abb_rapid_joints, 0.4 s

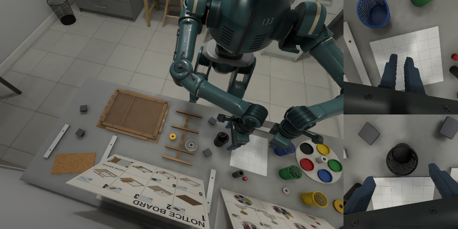R joints 77 -2 -79 68 -109 99 147, 486 56 102, 2 -7 -100, -98 -18 0, 90. L joints 76 46 -76 103 -107 101 117, 472 235 120, 6 15 -99, 89 -45 -1, 14. Torso joints 353. Base. Camera 779 -126 775, -44 -11 -89, -27 96 1
T_ROB_R: MoveAbsJ [77.3,-1.9,-78.5,68.3,-108.7,99.5,147.1], vmax, fine, tool0;
T_ROB_R: g_MoveTo 90.0;
T_ROB_L: MoveAbsJ [76.0,46.0,-75.9,103.2,-106.5,100.9,117.4], vmax, fine, tool0;
T_ROB_L: g_MoveTo 13.6;
Set_torso [352.6];
Set_base [0.0,0.0,0.0];

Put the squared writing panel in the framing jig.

T_ROB_R: MoveAbsJ [74.0,-6.7,-78.0,61.4,-110.6,94.3,156.0], vmax, fine, tool0;
T_ROB_L: MoveAbsJ [71.5,49.3,-73.4,98.0,-104.3,96.3,125.7], vmax, fine, tool0;
Set_base [-0.1,0.0,0.0];
